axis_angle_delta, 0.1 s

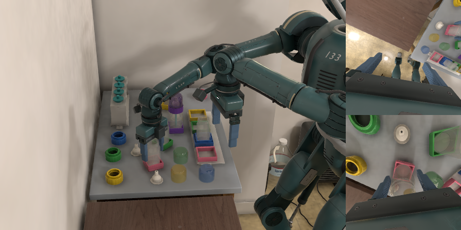R 623 -135 57, 0 0 -100, -82 -57 0, 70. L 486 144 291, 0 0 -100, 0 -100 0, 110. Base. Camera 910 1116 962, -24 -83 -51, -96 28 0

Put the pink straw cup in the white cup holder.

right position: 0.0 0.0 0.0; gripper: 4.4
left position: 0.0 0.0 0.0
base: 0.0 0.0 0.0
